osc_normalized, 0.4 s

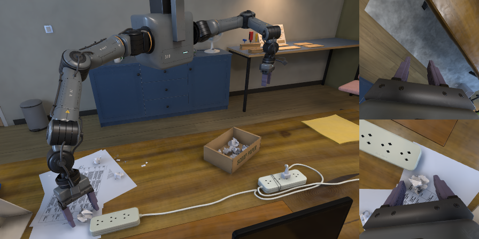R 404 -738 25, 21 2 -98, 9 -100 0, 72. L 399 433 178, 0 0 -100, 11 -99 0, 45. Base. Camera 1016 -847 624, -66 60 -45, 69 73 -4

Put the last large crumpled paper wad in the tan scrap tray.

[-0.002, 0.000, -0.018, 0.000, 0.000, 0.000, -0.88, 0.000, 0.000, 0.000, 0.000, 0.000, 0.000, 0.04, 0.000, 0.000, 0.000]
